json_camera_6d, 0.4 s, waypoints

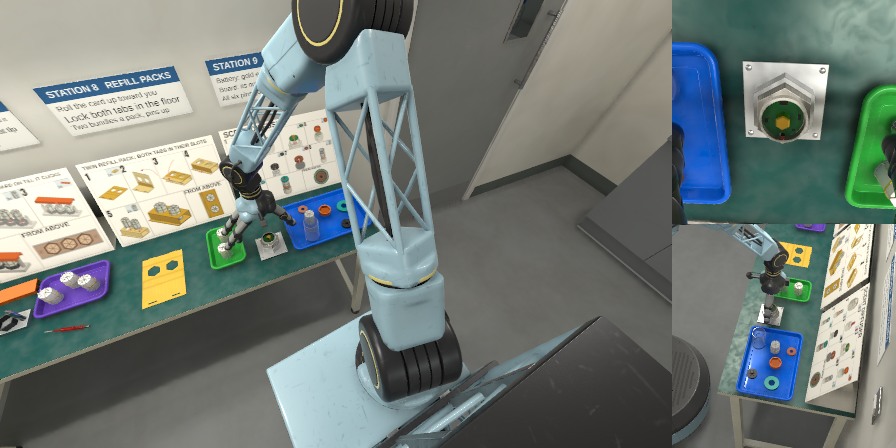R -235 18 930, 2 61 79, -93 31 -22, 152, tips 0 -92 177, 30 124 157, 0 90 178, -30 125 157. Camera 845, 0 -62 -79
{"arm": {"position": [-0.235, 0.018, 0.930], "rotation": [0.378, 0.732, -0.568, -0.926, 0.311, -0.216], "gripper": 0.152, "thumb": [0.000, -0.092, 0.177], "index": [0.030, 0.124, 0.157], "middle": [0.000, 0.090, 0.178], "ring": [-0.030, 0.125, 0.157]}}

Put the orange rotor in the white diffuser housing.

{"arm": {"position": [-0.227, 0.008, 0.928], "rotation": [0.530, 0.680, -0.507, -0.848, 0.424, -0.318], "gripper": 0.137, "thumb": [0.000, -0.081, 0.176], "index": [0.030, 0.124, 0.157], "middle": [0.000, 0.077, 0.178], "ring": [-0.030, 0.125, 0.157]}}
